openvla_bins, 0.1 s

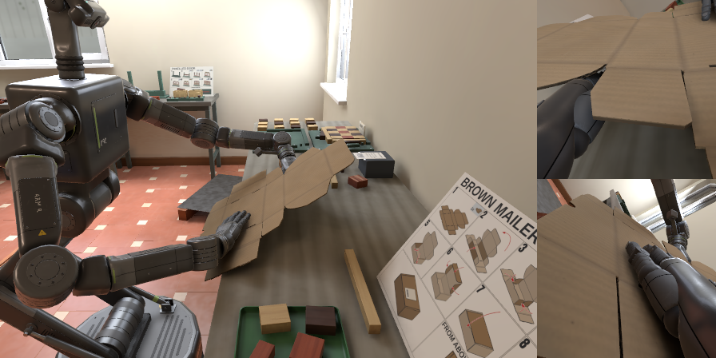R -87 203 995, 44 55 71, -6 -77 63, 30, tips 54 104 75, 27 143 97, 4 154 101, -18 146 96, -40 123 85. L 84 51 1172, 13 99 -6, -21 8 97, 28, tips 55 -104 74, 26 -141 100, 5 -153 102, -18 -144 97, -39 -122 87. Base. Camera 1304, -2 -92 -39

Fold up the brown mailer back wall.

125 129 129 127 122 140 77 128 128 128 128 128 128 128 128 128 128 128 128 128 128 128 128 128 128 128 128 128 76 128 128 128 128 128 128 128 128 128 128 128 128 128 128 128 128 128 128
